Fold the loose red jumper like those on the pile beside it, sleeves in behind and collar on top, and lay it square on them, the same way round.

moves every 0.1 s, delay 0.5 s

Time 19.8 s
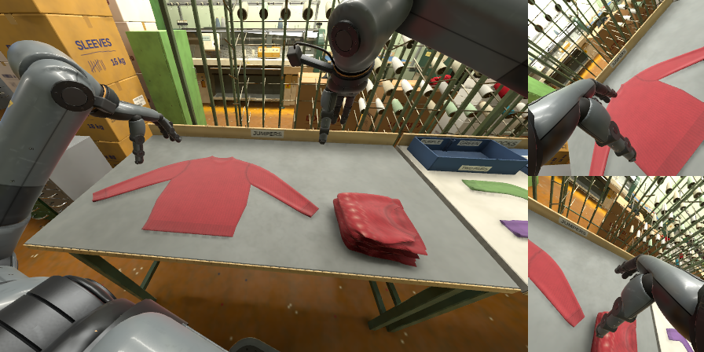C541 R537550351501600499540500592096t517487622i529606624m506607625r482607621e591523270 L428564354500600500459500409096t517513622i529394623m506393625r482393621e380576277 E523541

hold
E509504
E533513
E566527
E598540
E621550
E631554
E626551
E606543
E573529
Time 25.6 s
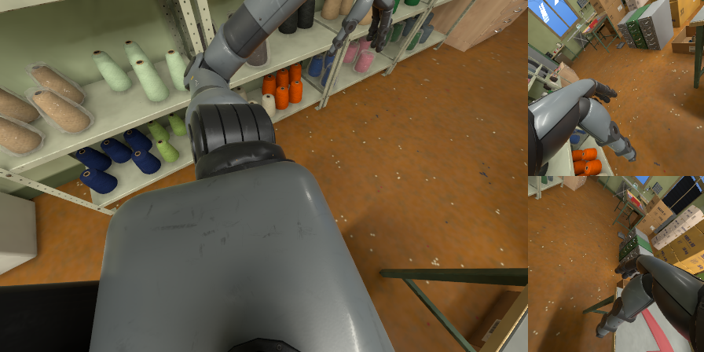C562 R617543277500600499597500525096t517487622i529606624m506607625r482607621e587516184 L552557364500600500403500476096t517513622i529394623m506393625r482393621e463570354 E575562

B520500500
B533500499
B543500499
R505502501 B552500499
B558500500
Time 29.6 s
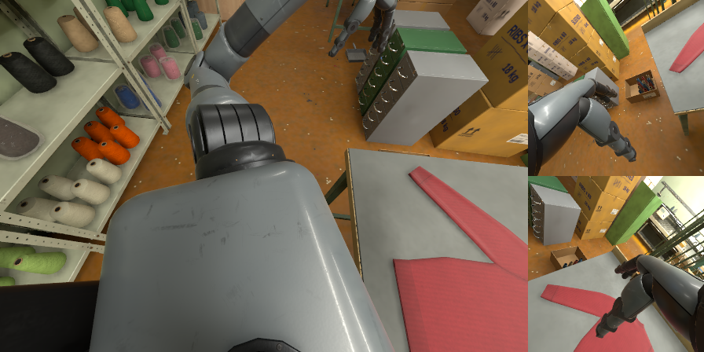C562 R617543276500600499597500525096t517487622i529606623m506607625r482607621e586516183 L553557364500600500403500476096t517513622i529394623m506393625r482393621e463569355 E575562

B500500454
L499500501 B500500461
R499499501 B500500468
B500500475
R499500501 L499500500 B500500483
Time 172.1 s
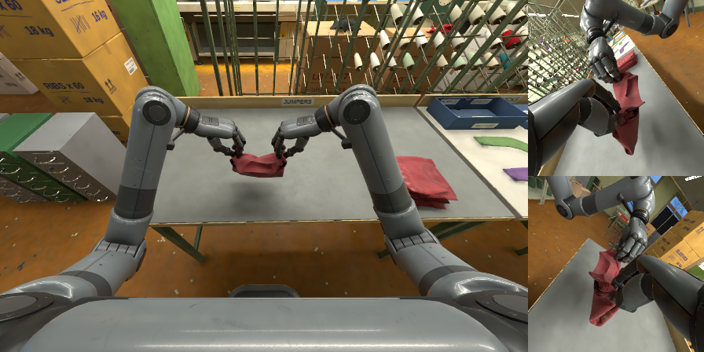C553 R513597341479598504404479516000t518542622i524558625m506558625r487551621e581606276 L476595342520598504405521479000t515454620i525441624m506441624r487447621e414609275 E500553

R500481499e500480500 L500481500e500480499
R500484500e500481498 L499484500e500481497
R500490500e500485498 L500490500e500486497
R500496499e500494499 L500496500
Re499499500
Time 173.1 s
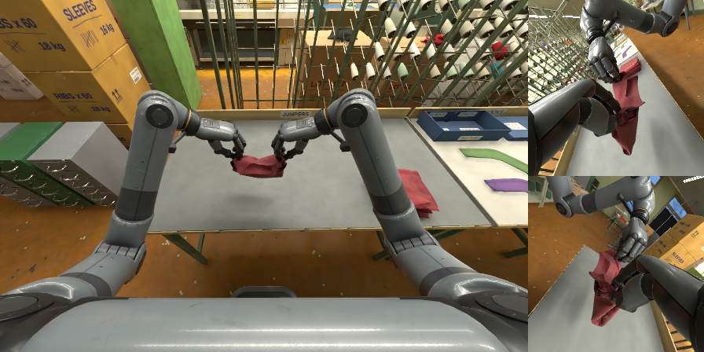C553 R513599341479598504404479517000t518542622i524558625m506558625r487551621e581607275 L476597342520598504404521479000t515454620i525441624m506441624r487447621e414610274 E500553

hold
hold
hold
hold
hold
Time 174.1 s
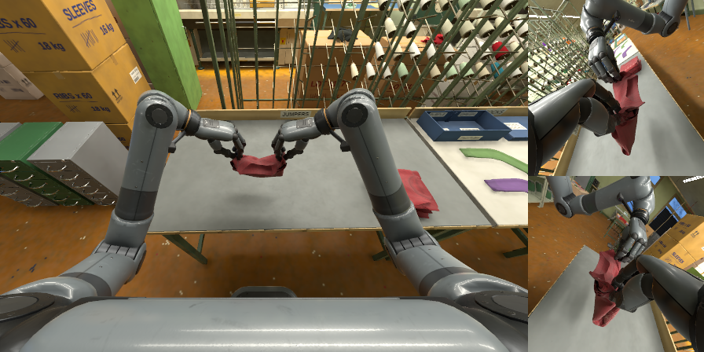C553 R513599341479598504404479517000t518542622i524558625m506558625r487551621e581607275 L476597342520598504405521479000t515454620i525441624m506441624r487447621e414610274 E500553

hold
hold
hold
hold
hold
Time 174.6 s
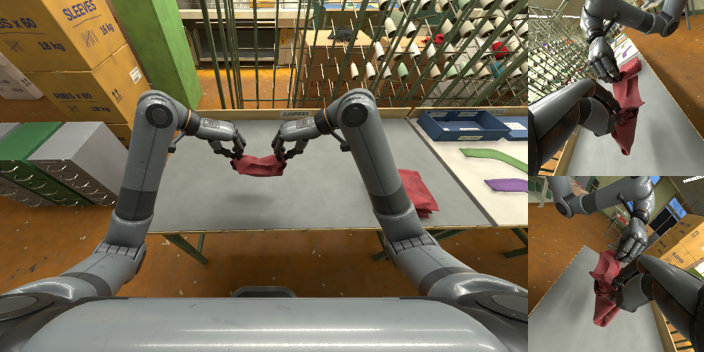C553 R513599341479598504404479517000t518542622i524558625m506558625r487551621e581607275 L476597342520598504405521479000t515454620i525441624m506441624r487447621e414610274 E500553

hold
hold
hold
hold
hold
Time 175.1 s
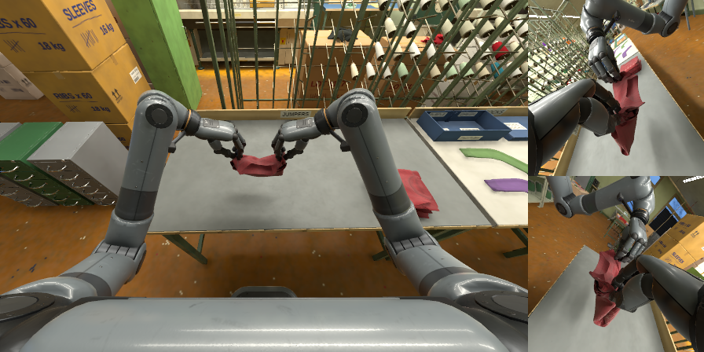C553 R513599341479598504404479517000t518542622i524558625m506558625r487551621e581607275 L476597342520598504405521479000t515454620i525441624m506441624r487447621e414610274 E500553

hold
hold
hold
B500500503
B500500509
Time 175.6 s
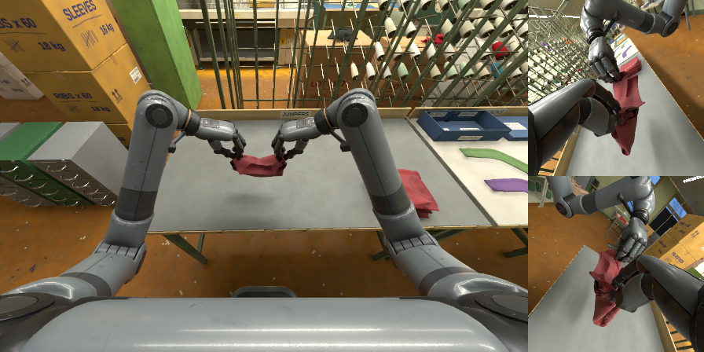C553 R513599341479598504404479517000t518542622i524558625m506558625r487551621e581607275 L476597342520598504405521479000t515454620i525441624m506441624r487447621e414610274 E500553

B500500517
B500500524
B500500531
R499500500 B500500537
R499500500 L499500499 B500500542
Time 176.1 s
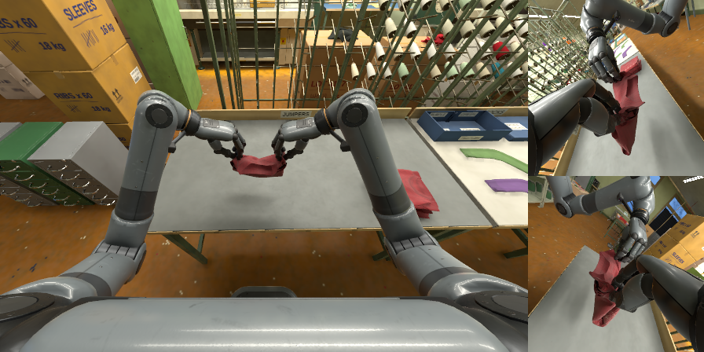C553 R513599341479598504404479517000t518542622i524558625m506558625r487551621e581607275 L476597342520598504404521479000t515454620i525441624m506441624r487447621e414610274 E500553

R499499500500499499500 B500500547
B500500552
R499500500500500500500 L499499500 B500500557
B500500562
B500500567
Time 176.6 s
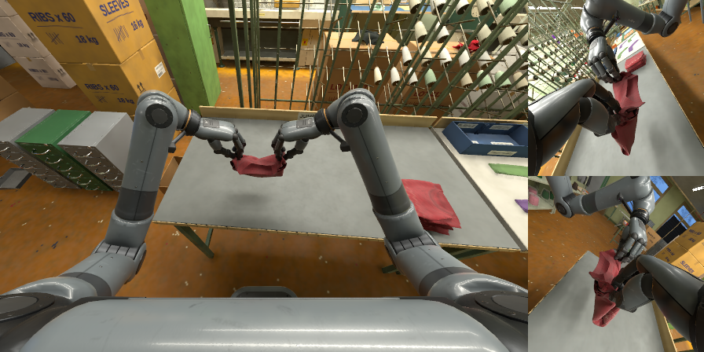C553 R513599341479598504404479517000t518542622i524558625m506558625r487551621e581607275 L476597342520598504404521479000t515454620i525441624m506441624r487447621e414610274 E500553

L499500499 B500500571
B500500575
B500500578
B500500580
R499499499 B500500581
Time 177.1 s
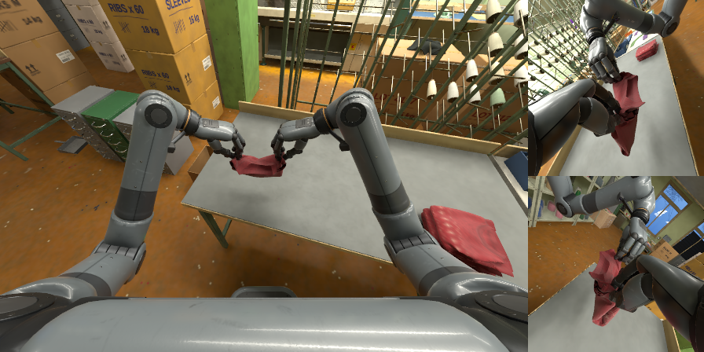C553 R513599342479598504404479516000t518542622i525558625m506558625r487551621e581607275 L476597342520598504404521479000t515454620i525441624m506441624r487447621e414610274 E500553

B500500583
B500500585
Rr500499500 B500500585
B500500585
B500500584
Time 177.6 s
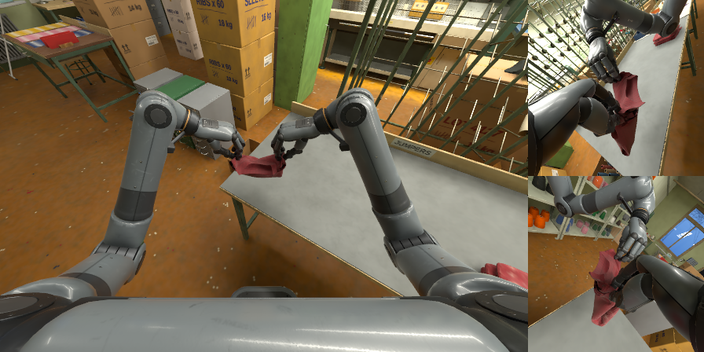C553 R513599341480598504404479516000t518543622i524558625m506557625r487551621e581607275 L475597342520598504405521479000t515454620i525441624m506441624r487447621e414610274 E500553

Rt505532482 B500500583
Rt505532482 B500500580
B500500578
Rm500487494 B500500575
B500500573
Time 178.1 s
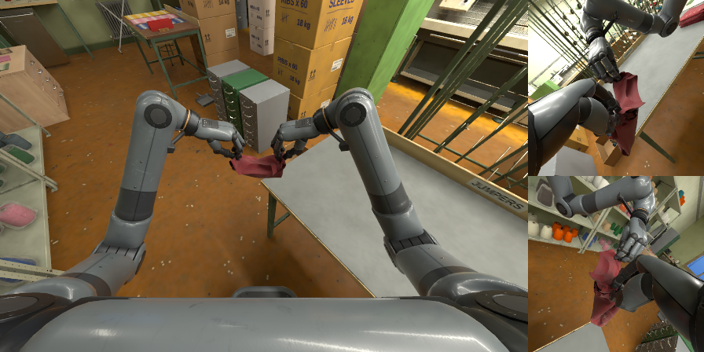C553 R512599341480598504404479516000t517543621i524558625m506557625r487550621e581607275 L475597342520598504405521479000t515454620i525441624m506442624r487447621e414610274 E500553

B500500569
B500500564
B500500558
B500500554
R502500500 L501499500 B500500548
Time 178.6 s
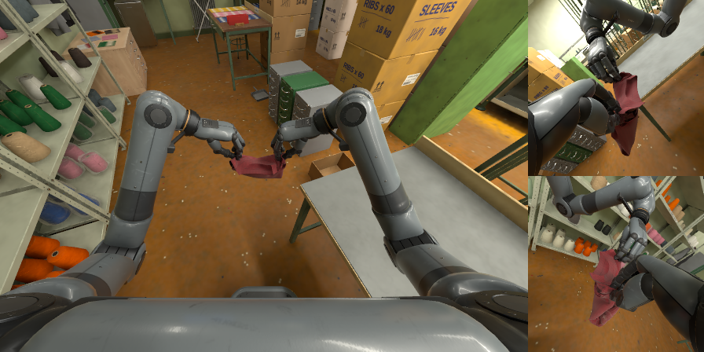C553 R512599341480598504404479516000t517544621i524558625m506556625r487550621e581607275 L475597342520598504405521479000t514454620i525441624m506442624r487447621e414610274 E500553

B500500543
B500500537
B500500531
L501500499 B500500524
R501499499 B500500517
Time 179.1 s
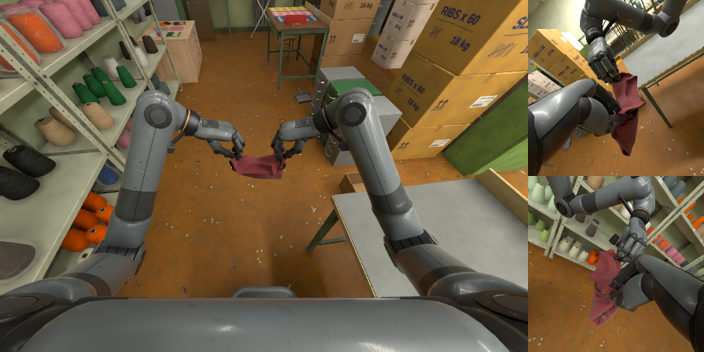C553 R513599342480598504404479516000t518544621i524558625m506556625r487550621e581607275 L476597342520598504405521479000t514454620i525441624m506442624r487447621e414610274 E500553

R502499499 L502500500 B500500511
hold
B498500501
R500500500 L500499500 B493500499
B487500499
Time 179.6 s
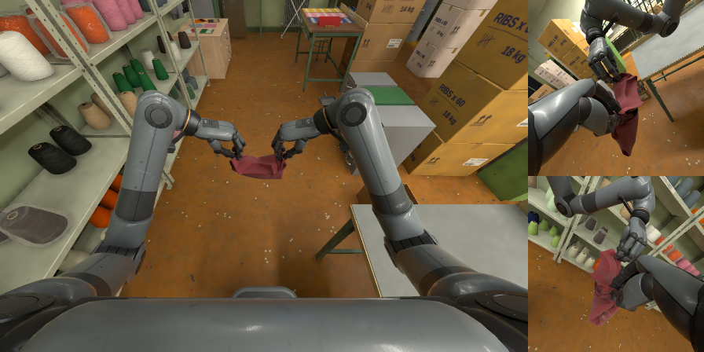C553 R513599341480598504403479516000t518544621i524558625m506556625r487550621e582607275 L476597342521598504405521479000t514454619i525441624m506442624r487447621e414610274 E500553

B481500499
B476500500
B471500500
B465500500
B460500500
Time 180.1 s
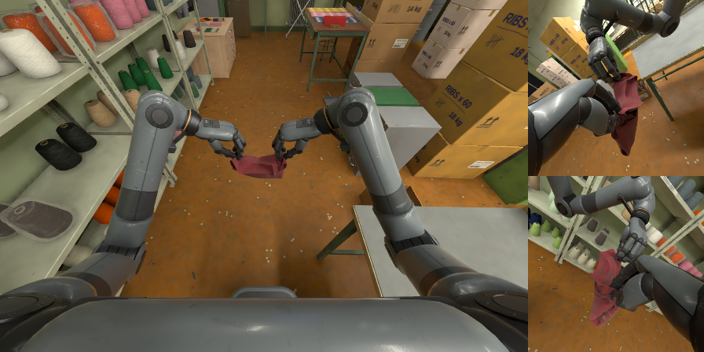C553 R513599341480598504404479516000t518544621i524558625m506556625r487550621e581607274 L476597342520598504404521479000t514454619i525441624m506442624r487447621e414610273 E500553

B456500501
B452500501
B448500501
B444500500
B440500500
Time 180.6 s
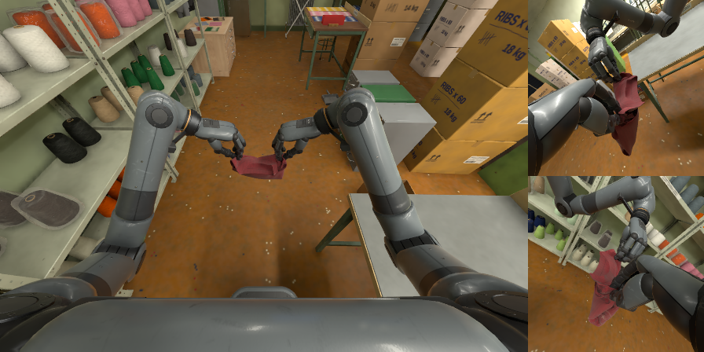C553 R513599341480598504404479516000t518544621i524558625m506556625r487550621e581607275 L476597342520598504404521479000t514454619i525441624m506442624r487447621e414610273 E500553

B437500500
B435500501
B433500501
B430500501
B428500500
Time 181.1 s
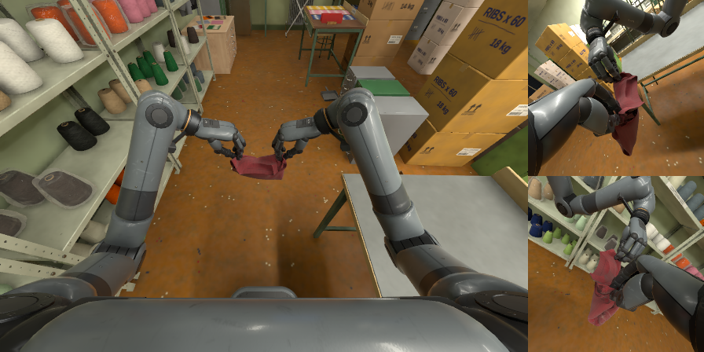C553 R513599341480598504404479516000t518544621i524558625m506556625r487550621e581607275 L476597342520598504404521479000t514454619i525441624m506442624r487447621e414610273 E500553

B428500500
B427500500
B427500501
B427500501
B428500501
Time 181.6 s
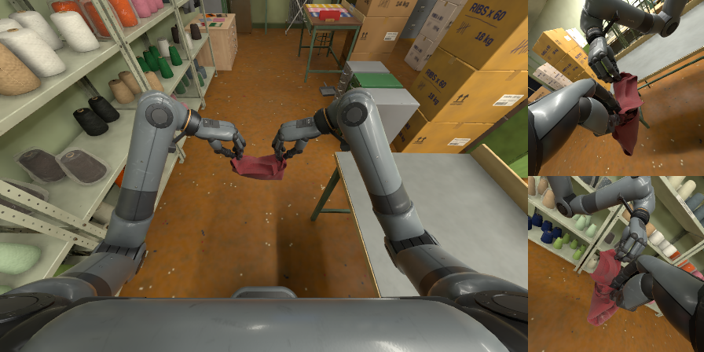C553 R513599341480598504404479516000t518544621i524558625m506556625r487550621e581607275 L476597342520598504404521479000t514454619i525441624m506442624r487447621e414610274 E500553

B428500500
B430500500
B432500500
B435500501
B437500501
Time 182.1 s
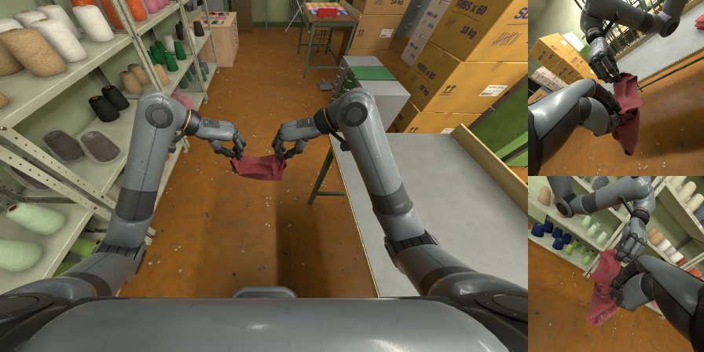C553 R513599341480598504404479516000t518544621i524558625m506556625r487550621e581607275 L476597342520598504404521479000t514454619i525441624m506442624r487447621e414610274 E500553

B440500500
B443500500
B447500500
B452500501
B456500500
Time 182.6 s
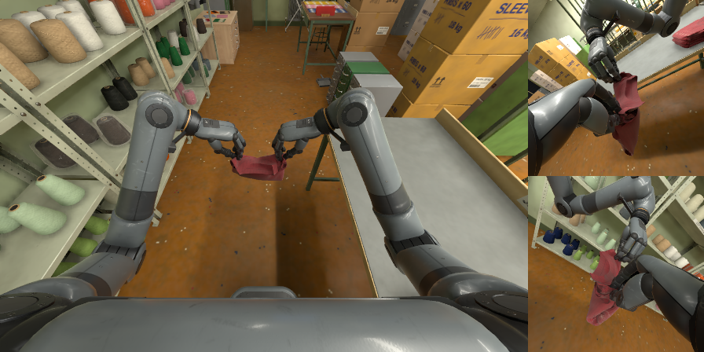C553 R513599342480598504404479516000t518544621i524558625m506556625r487550621e581607275 L476597342520598504404521479000t514454619i525441624m506442624r487447621e414610274 E500553

B460500500
B465500500
B471500500
B476500500
B481500500
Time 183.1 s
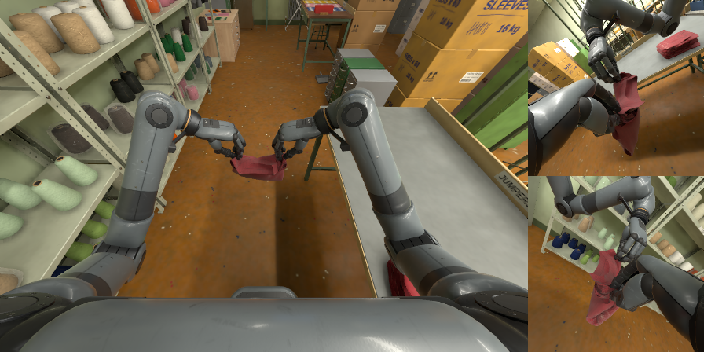C553 R513598342480598504404479516000t518544621i524558625m506556625r487550621e581607276 L476597342520598505405521479000t514454619i525441624m506442624r487447621e414610274 E500553

B487500500
B492500500
B497500499
B500500492
B501500479
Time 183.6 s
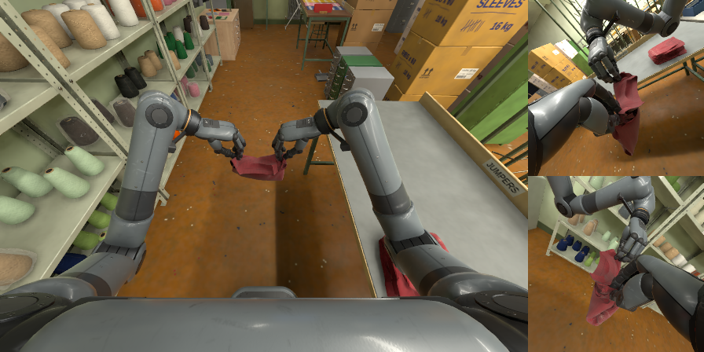C553 R513598342480598504404479516000t518544621i524558625m506556625r487550621e581607276 L476597342520598505404521479000t514454619i525441624m506442624r487447621e414610274 E500553

R501500500 B500500464
B500500452
R503499499 L503499499 B500500443
B500500436
R501500500500501500500 Lm500512495 B500500430
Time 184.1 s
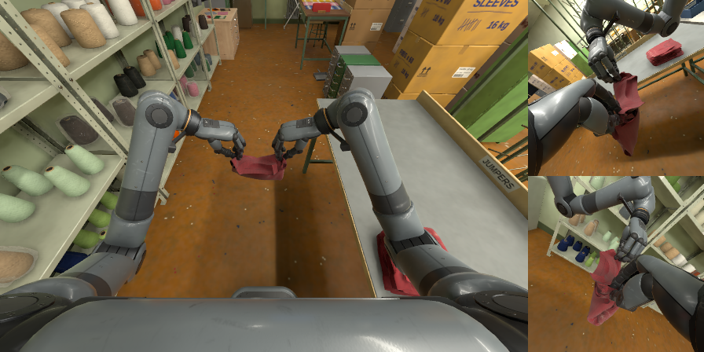C553 R513599341480598504403479516000t518544621i524558625m506556625r487550621e582607275 L476597342521598504405521479000t514454619i525441624m506442624r487447621e415610274 E500553

L500500500500501500500 B500500426
B500500424
L501499499t507473485 B500500425
Rm500487493 Li498522490 B500500428
B500500433
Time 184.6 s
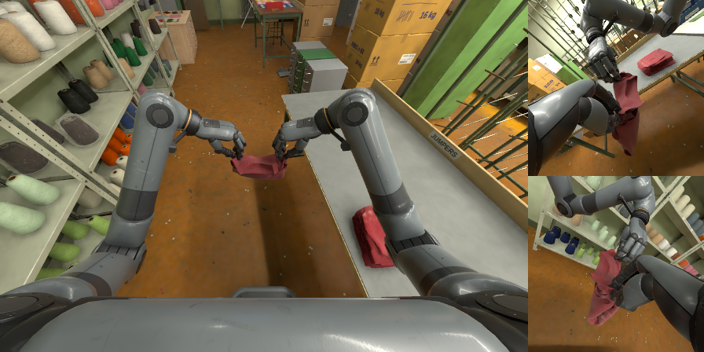C553 R513599341480598504404479517000t517544621i524558625m506556625r487550621e582607275 L476597342520598504405521479000t514454620i525441624m506442624r487447621e414610274 E500553

B500500441
Lr500501500 B500500451
B500500462
L498500500m500513494 B500500474
R498500500 B500500487
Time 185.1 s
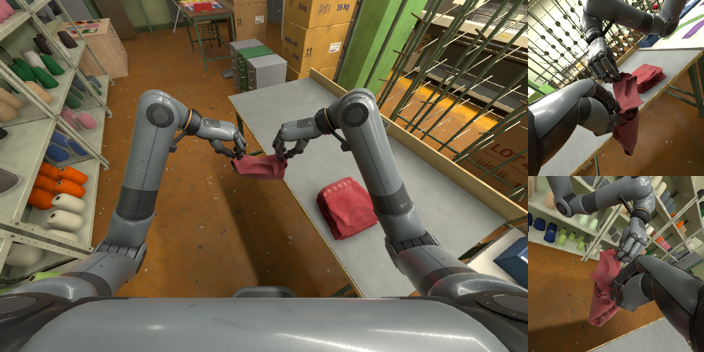C553 R513599341480598504404479517000t517544621i524558625m506556625r487550621e581607275 L476597342520598504404521480000t514454620i525441624m506442625r487447621e414610274 E500553

R497500500 L497500499500499500500
Li498523490
hold
hold
hold
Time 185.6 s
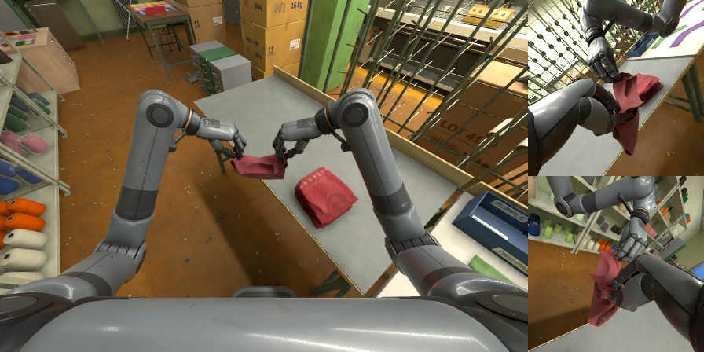C553 R513599341479598504404479517000t517544621i524558625m506556625r487550621e581607275 L476597342520598504404521480000t514454620i525441624m506442625r487448621e414610274 E500553

Lt507472484
hold
hold
hold
R502500501 L502500500
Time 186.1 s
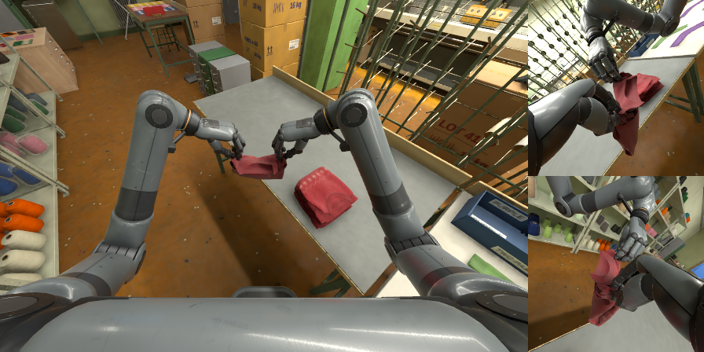C553 R513599342480598504404479517000t517544621i524558625m506556625r487550621e581607275 L476597342520598504404521479000t514454620i525441625m506442625r487448621e414610274 E500553

R504500502500499500500 L504500500500499500500
R507500504500498500500 L507500501500498500500
R510500506500497500500 L510501502500497500500
R513501508500496500500 L513501502500497500500
R515501508500496500500 L516501502500496500500
